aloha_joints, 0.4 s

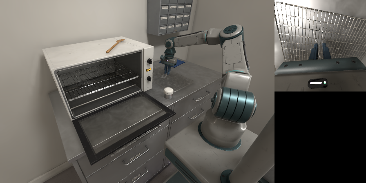R joints -118 -62 -111 86 -60 71 -90, 597 -238 981, 4 0 -100, 97 25 4, 14. Torso joints 573. Camera -58 503 1444, 69 -48 -55, -58 -81 -2
[-2.052, -1.091, -1.938, 1.504, -1.056, 1.245, -1.571, 0.12, 0.573]

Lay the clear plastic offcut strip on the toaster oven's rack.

[-1.852, -0.897, -1.825, 1.935, -1.018, 1.053, -1.273, 0.12, 0.573]
